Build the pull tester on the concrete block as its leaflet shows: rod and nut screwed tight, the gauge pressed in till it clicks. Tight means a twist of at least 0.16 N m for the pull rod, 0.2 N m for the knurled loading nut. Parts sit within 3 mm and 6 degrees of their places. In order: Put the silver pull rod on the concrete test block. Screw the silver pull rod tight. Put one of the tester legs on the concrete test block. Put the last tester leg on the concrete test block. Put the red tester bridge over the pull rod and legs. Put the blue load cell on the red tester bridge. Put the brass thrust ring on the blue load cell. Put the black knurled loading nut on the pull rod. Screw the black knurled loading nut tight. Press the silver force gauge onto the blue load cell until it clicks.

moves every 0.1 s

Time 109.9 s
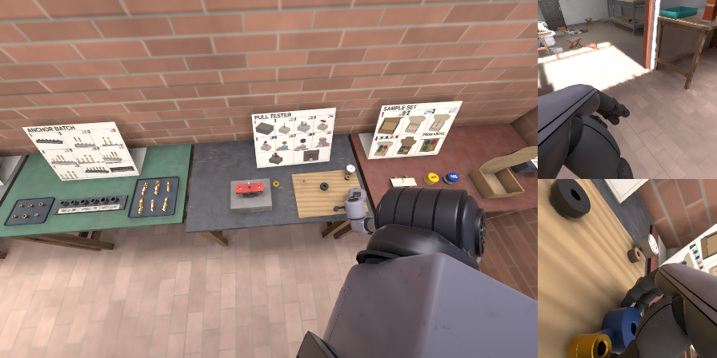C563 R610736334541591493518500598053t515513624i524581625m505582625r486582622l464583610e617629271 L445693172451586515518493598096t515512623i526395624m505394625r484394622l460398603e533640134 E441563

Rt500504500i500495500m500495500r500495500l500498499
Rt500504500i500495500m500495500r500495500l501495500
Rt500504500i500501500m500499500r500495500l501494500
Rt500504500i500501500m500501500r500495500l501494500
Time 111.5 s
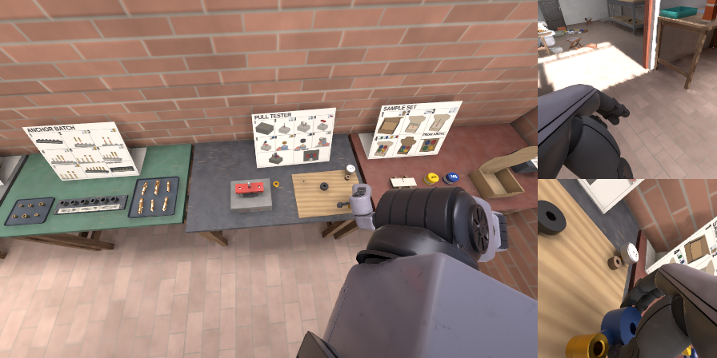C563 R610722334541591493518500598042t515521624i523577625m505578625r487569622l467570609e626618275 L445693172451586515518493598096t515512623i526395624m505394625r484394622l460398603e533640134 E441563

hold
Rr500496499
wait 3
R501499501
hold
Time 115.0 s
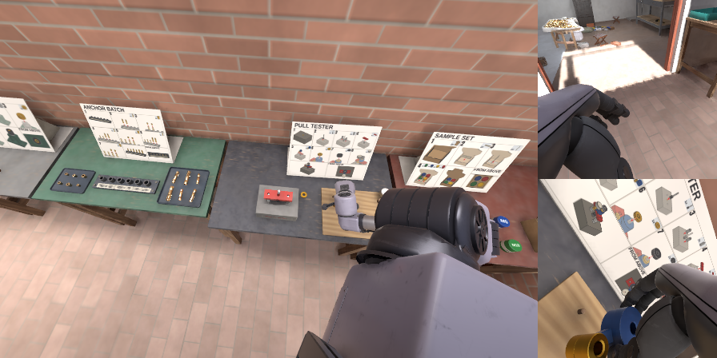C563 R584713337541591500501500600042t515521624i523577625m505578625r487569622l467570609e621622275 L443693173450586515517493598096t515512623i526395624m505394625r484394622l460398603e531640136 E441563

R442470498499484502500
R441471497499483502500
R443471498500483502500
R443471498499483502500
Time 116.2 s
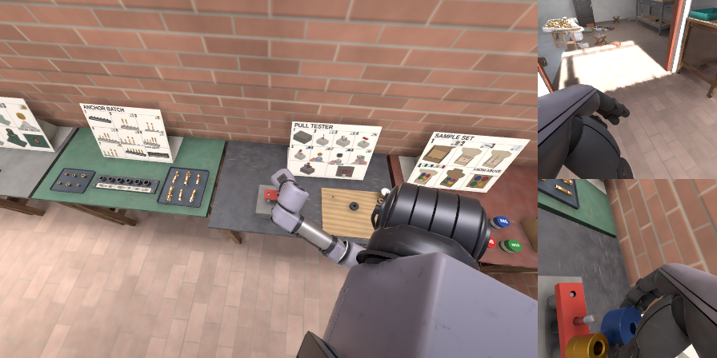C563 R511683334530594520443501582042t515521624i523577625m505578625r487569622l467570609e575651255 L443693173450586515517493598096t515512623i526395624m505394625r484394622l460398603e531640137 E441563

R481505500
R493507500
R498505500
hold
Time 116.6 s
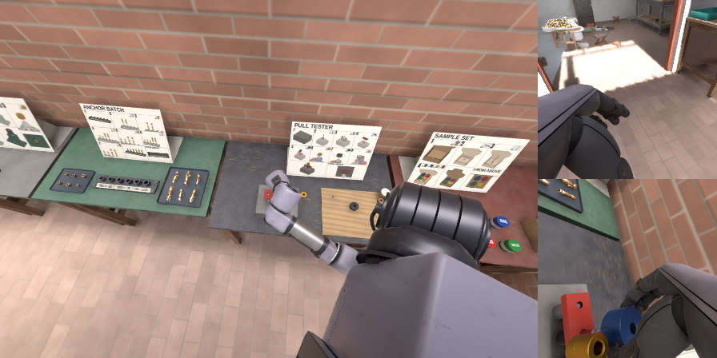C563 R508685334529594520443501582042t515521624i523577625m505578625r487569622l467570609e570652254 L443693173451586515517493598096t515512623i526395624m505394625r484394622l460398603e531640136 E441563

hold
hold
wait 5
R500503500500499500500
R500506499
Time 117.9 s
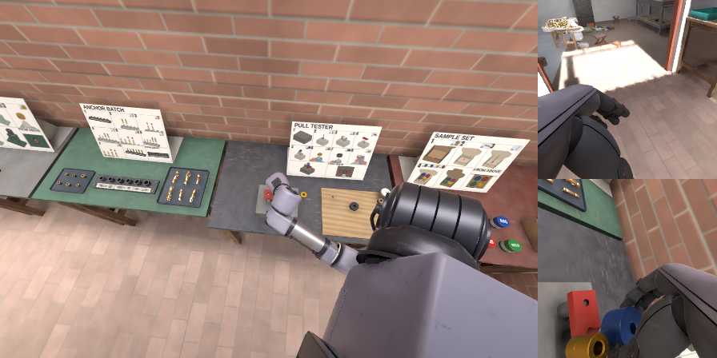C563 R508689333529594520442501582042t515521624i523577625m505578625r487569622l467570609e571652253 L443693173451586515517493598096t515512623i526395624m505394625r484394622l460398603e531640136 E441563

R499505500
R500505500
hold
hold
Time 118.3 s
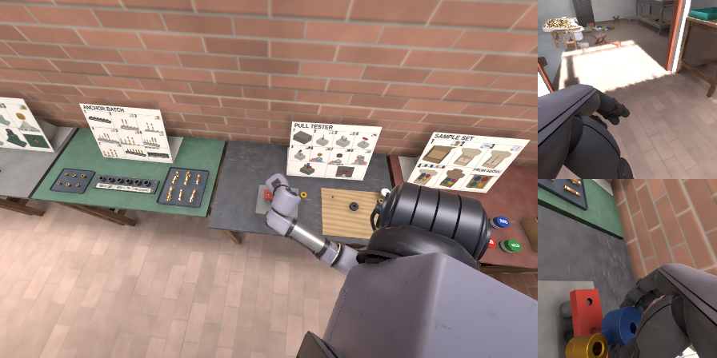C563 R508692333529594520443500582042t515521624i523577625m505578625r487569622l467570609e571652253 L443693173451586515517493598096t515512623i526395624m505394625r484394622l460398603e531640136 E441563

hold
R500505500
R500511500
R500514499
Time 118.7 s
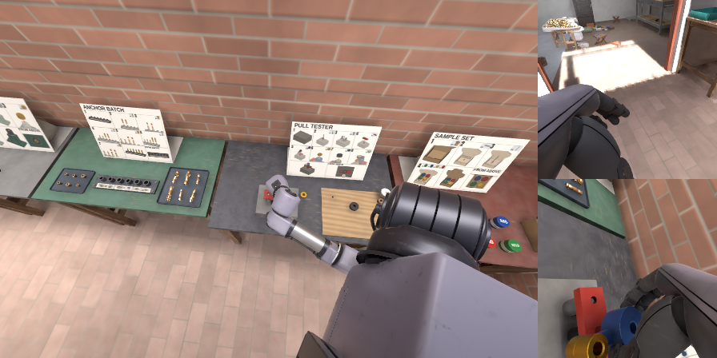C563 R508695333529594520443501582042t515521624i523577625m505578625r487569622l467570609e571652254 L443693173451586515517493598096t515512623i526395624m505394625r484394622l460398603e531640136 E441563

R499513499
R500514499
R500513499
R500511499
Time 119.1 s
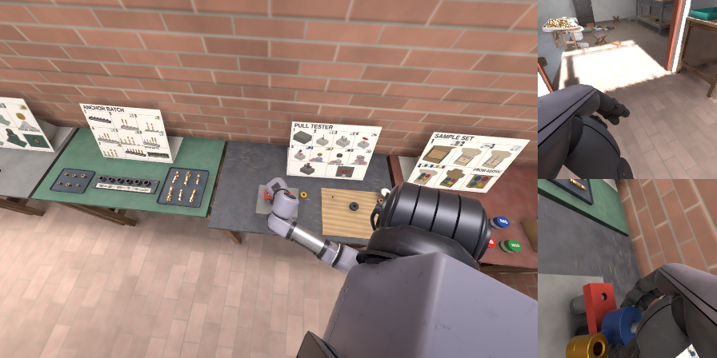C563 R509700333529594520443500582042t515521624i523577625m505578625r487569622l467570609e572652254 L443693173451586515517493598096t515512623i526395624m505394625r484394622l460398603e531640136 E441563

R499508499
hold
hold
hold
R500501500t503522495i499487498m500492499r500499500
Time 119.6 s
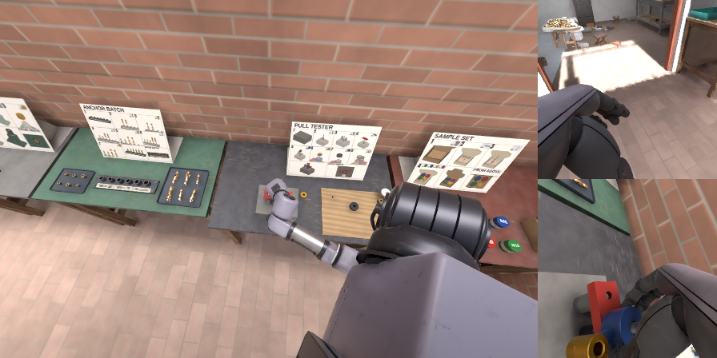C563 R508702333529594520443500582042t515521624i523577625m505578625r487569622l467570609e572652254 L443693174451586515517493598096t515512623i526395624m505394625r484394622l460398603e531640136 E441563

Rt501500500i500499500m500499500r500499500
Rt500499500i500501500m500501500r500501500l500501500
R500500499
Rt500501500i500501500m500501500r500502500l500502500
Rt500500499i500501500m500501500r500502500l500502500
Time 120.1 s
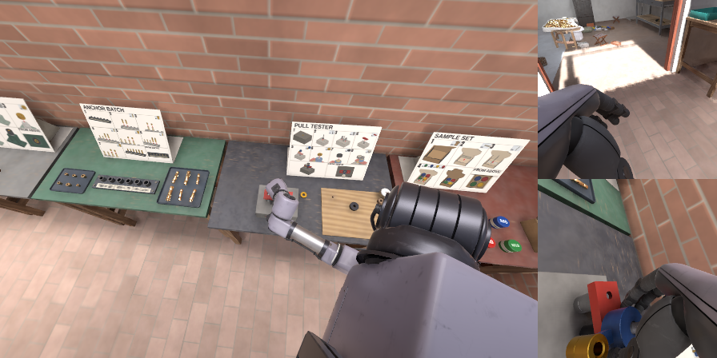C563 R508702333529594520443500582047t515518624i523580626m505580626r487571622l467571609e572652254 L443693173451586515517493598096t515512623i526395624m505394625r484394622l460398603e531640136 E441563

Rt500496500i500504500m500504500r499506500l499505500
Rt500490500i501508500m500508500r499511500l498508500
Rt500492500i501506500l498508500
Rt500496500i500502500m500502500l499506500
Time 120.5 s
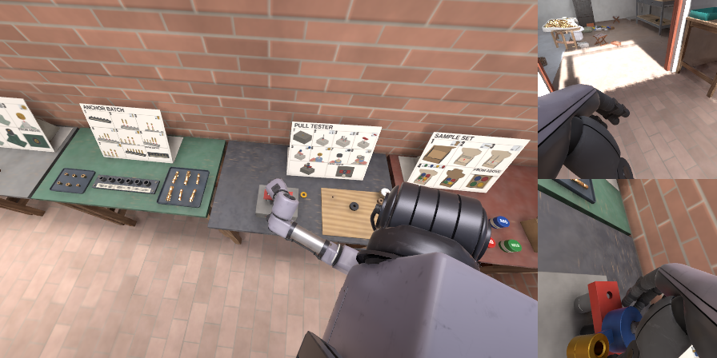C563 R508702333529594520443501582062t515510624i524587626m505587626r486581622l465580609e572652254 L443693173451586515517493598096t515512623i526395624m505394625r484394622l460398603e531640136 E441563

R500497500t500498500i500502500m500502500r500505499l499504500
R500491500t500498500i500501500m500501500l499505500
R500481500m500500499
R500470500i500499500m500498500r500501500
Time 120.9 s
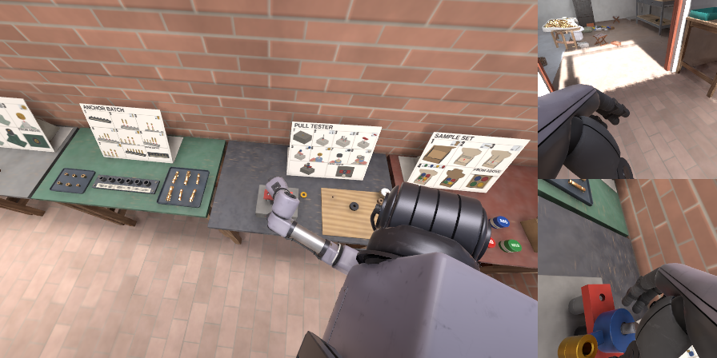C563 R508697333529594520442500582064t515508624i524587626m505587625r486585621l464586609e572652254 L443693173451586515517493598096t515512623i526395624m505394625r484394622l460398603e531640136 E441563

R500467500i500498500
R499473500m500498500
R500484500
R500493500
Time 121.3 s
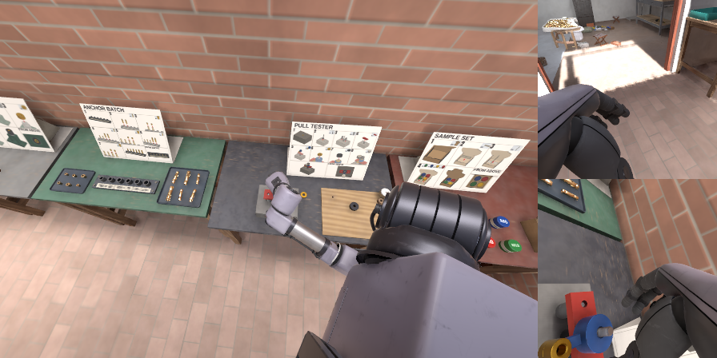C563 R508688333529594520442500582062t515508624i524586626m505586625r486585622l464586609e571652253 L443693173451586515517493598096t515512623i526395624m505394625r484394622l460398603e531640136 E441563

hold
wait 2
Ri500501500m500499500
Rt500495501i500505501m500489498r501494499l500498500
Rt500488501i501512501m500467479r502473489l504482500
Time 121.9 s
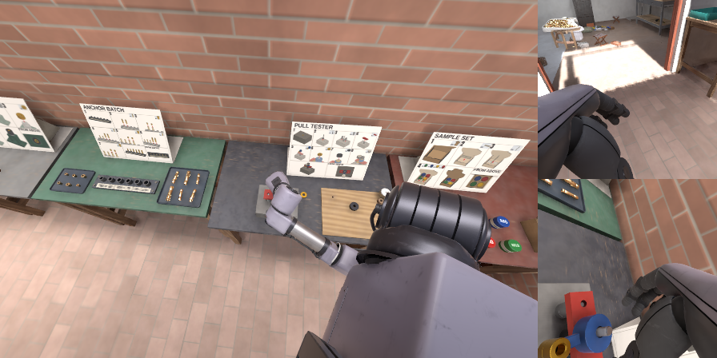C563 R508687333529594520443501582063t514505625i524589626m505578624r486582621l464584609e570652253 L443693173451586515517493598096t515512623i526395624m505394625r484394622l460398603e531640136 E441563

Rt501483499i502515499m500462461r503457466l508459486
Rt500485498i501513498m500473456r502464450l509454462
Rt501491498m500490471r501483458l505471454
Rt500496499r500497478l501492468
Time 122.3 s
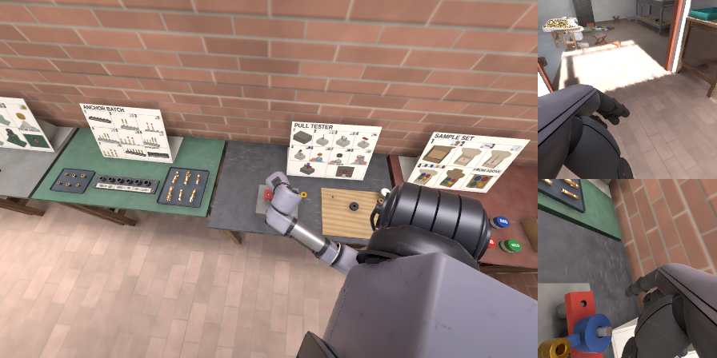C563 R508687333529594520443501582071t515488623i526605625m505544577r489540570l474535568e570652253 L443693173451586515517493598096t515512623i526395624m505394625r484394622l460398603e531640136 E441563

Rm500499495r500500493l499502486
Rl500502495
R503500502t500503501i500497501
R509501504500501501500t500506501i499493501
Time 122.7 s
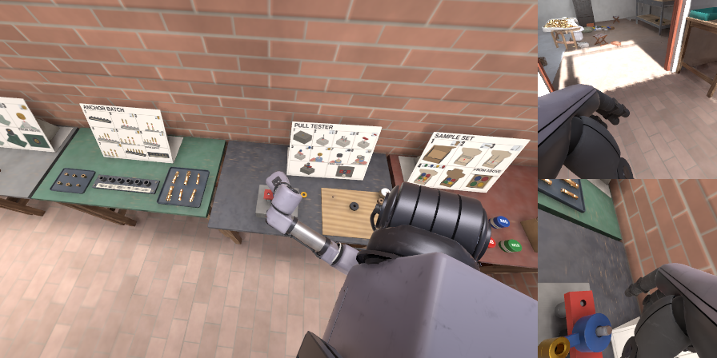C563 R509688334529594520443501582069t515489624i526603625m505543574r489540566l473538560e571652254 L443693173451586515517493598096t515512623i526395624m505394625r484394622l460398603e531640136 E441563

R522505509500503504500t500509501i499490501
R537511515500506510500t500511500i499490500
R546517519500508514500t500511499i499490498
R549522520500509515500t500511493i499490493
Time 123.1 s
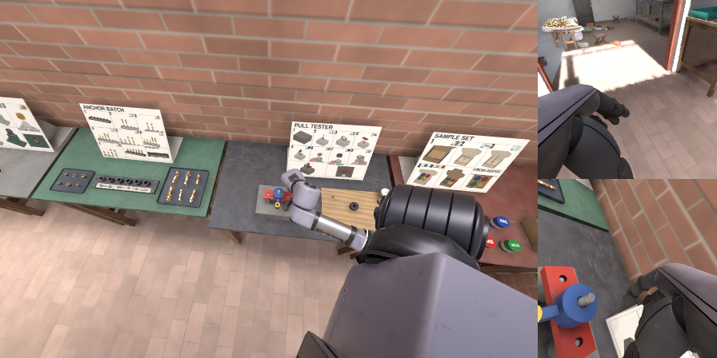C563 R524693340517597517451493587048t515503624i524589625m505543574r489540566l473538560e593645265 L443693174451586515517493598096t515512623i526395624m505394625r484394622l460398603e531639136 E441563

R545530518500512513500t500511489i499490489
R544538518498515511500t500510485i499491486
R540546517495516509500t500508494i500496498l500500499
R535551516491516507500t500512498i499489497m500500498r500500498l500500498
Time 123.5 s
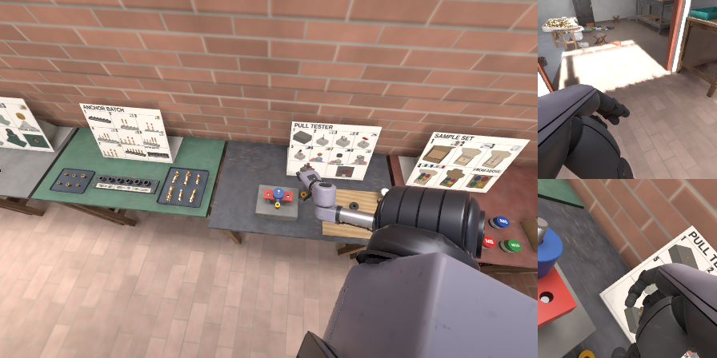C563 R541710347506599510471492595030t515516611i524579614m505543574r489540566l473538559e609633277 L443693174451586515517493598096t515512623i526395624m505394625r484394622l460398603e531640136 E441563

R526553512490514506500t500500498i500499497m500501500r500500499l500500499
R515547508492510505500t500500499i500500499
R507537504496506503500t501510495i500491496m500500499r500500499l500500499
R503525501t500499498i500500498m500500501r500500501l500500501
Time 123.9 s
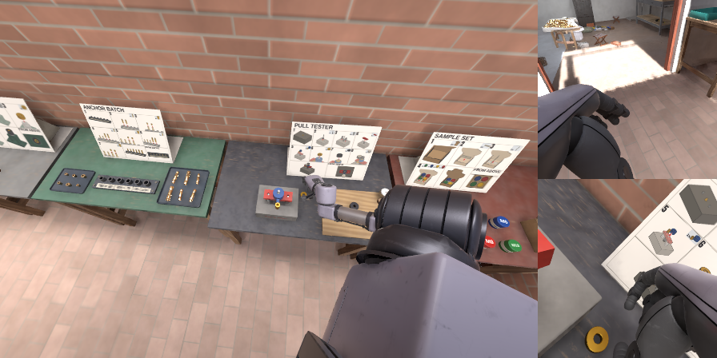C563 R547728350500600500483500599019t516523609i523570611m505544573r489540565l473538558e604637280 L443693173451586515517493598096t515512623i526395624m505394625r484394622l460398603e531640136 E441563

R501514500
hold
Ri500503500
hold
hold
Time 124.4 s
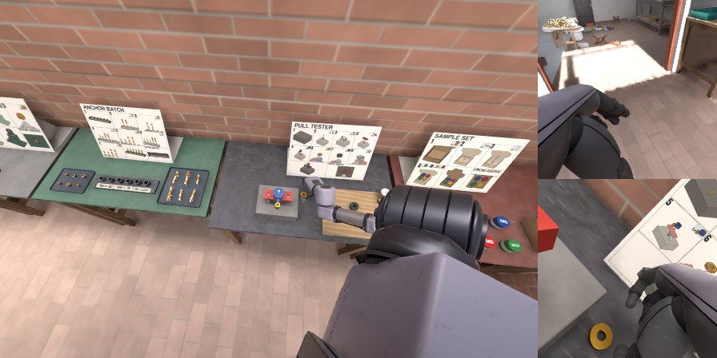C563 R547730350500600500483500599028t515517608i524576609m505544575r489540566l473538560e602639279 L443693173451586515517493598096t515512623i526395624m505394625r484394622l460398603e531640136 E441563

R499505499
R498512499
R496519499500500501500
R496523499
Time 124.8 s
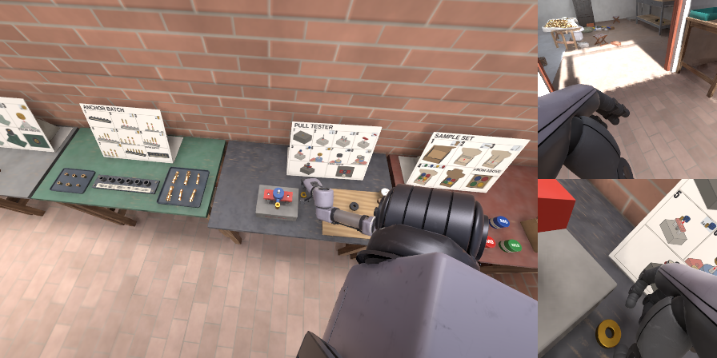C563 R546736350500600500483500599028t515517608i524576609m505544575r489540566l473538560e599641278 L443693173451586515517493598096t515512623i526395624m505394625r484394622l460398603e531640136 E441563

R497523499
R499521499
R500515500
R500509500
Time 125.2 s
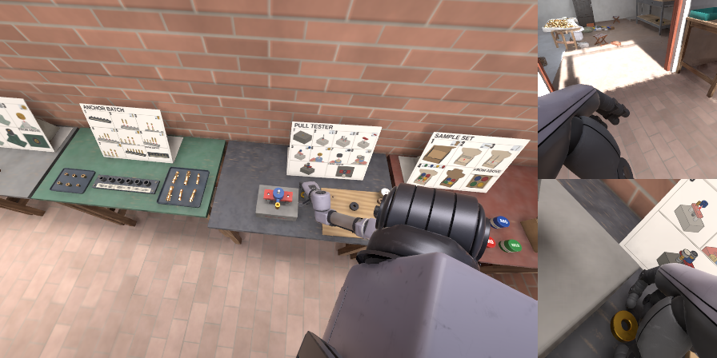C563 R545743350500600500483500599028t515517608i524576609m505544575r489540566l473538560e592645278 L443693173451586515517493598096t515512623i526395624m505394625r484394622l460398603e531640136 E441563

R500504500
hold
Rt500500501
Rt500503501i500499501
Rt500506501i499496501
hold
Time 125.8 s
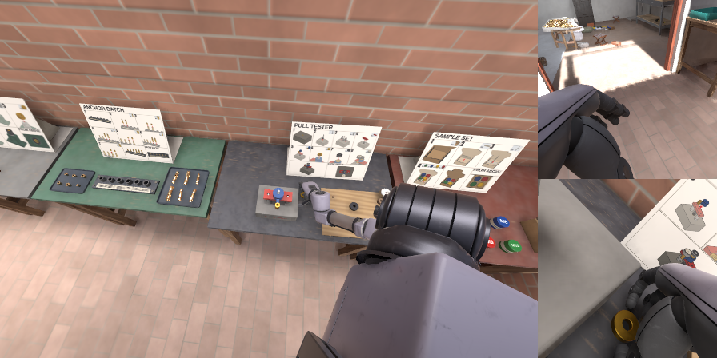C563 R545744350499600500483500599025t515519608i523575609m505544575r489540566l473538560e592645278 L443693174451586515517493598096t515512623i526395624m505394625r484394622l460398603e531640136 E441563

Rt500505500i499495500
Ri499495500
hold
Rt500502500i499496500
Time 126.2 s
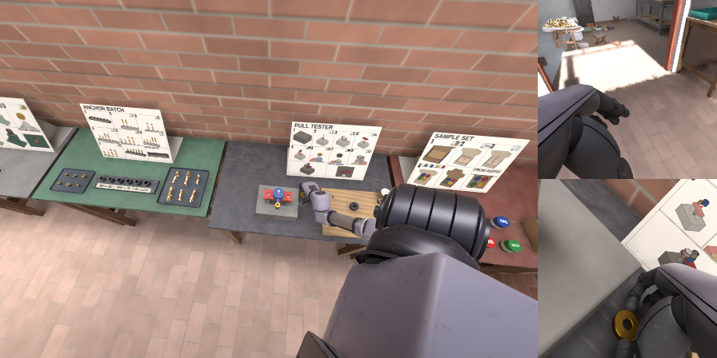C563 R545744350499600500483500599018t515523608i523569609m505544575r489540566l473538560e592645278 L443693174451586515517493598096t515512623i526395624m505394625r484394622l460398603e531640136 E441563

Rt500499500i500499500
Rt501501499i500498499m500500498r500500498l500500498
Rt501502500i500497499m500500497r500500497
Rt501504500i500496499m500500497l500500497
R501499499t500503500m500500497r500500497
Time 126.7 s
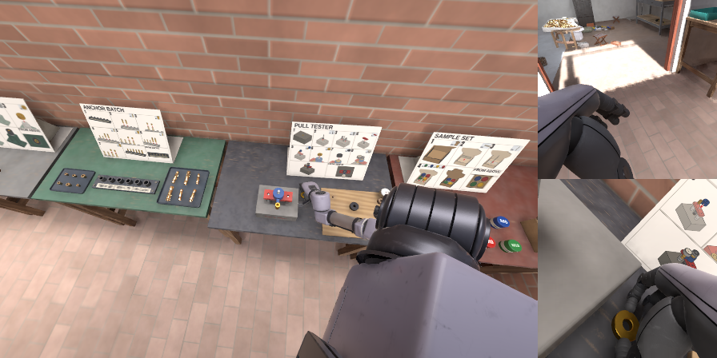C563 R545744350500600500483500599017t516523608i523568609m505544572r489540563l473538557e592645278 L443693173451586515517493598096t515512623i526395624m505394625r484394622l460398603e531640136 E441563

R501498500t500503500m500500497r500500497l500500498
R500494500t500504499i500496499m500500497l500500498
R500491500m500500497r500500497l500500498
R500487500
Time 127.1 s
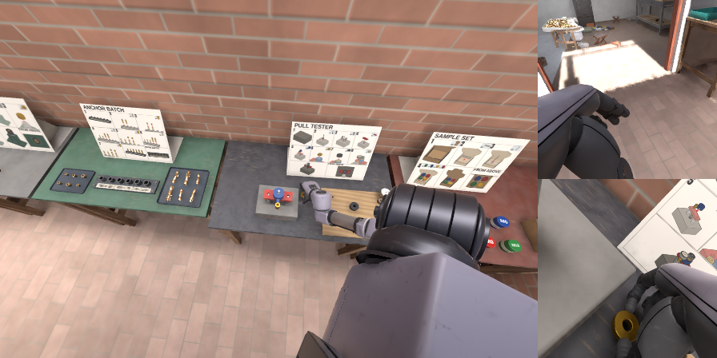C563 R545741349500600500483500599017t515524608i523568609m505544568r489540560l473538555e593644278 L443693173451586515517493598096t515512623i526395624m505394625r484394622l460398603e531640136 E441563

R501485500m500500497r500501498l500501498
R500484501
R500483500
R500484500i500495499m500500499r500501499l500501499
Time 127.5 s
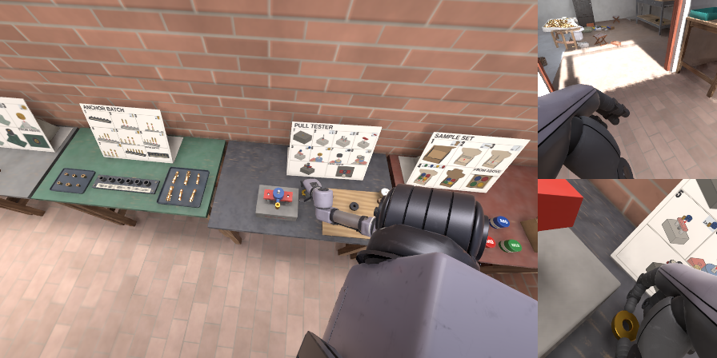C563 R545734349500600500483500599017t515524608i523568609m505544565r488541558l473539553e598642278 L443693173451586515517493598096t515512623i526395624m505394625r484394622l460398603e531640136 E441563

R500485500
R499489500
R499493500
R500497500
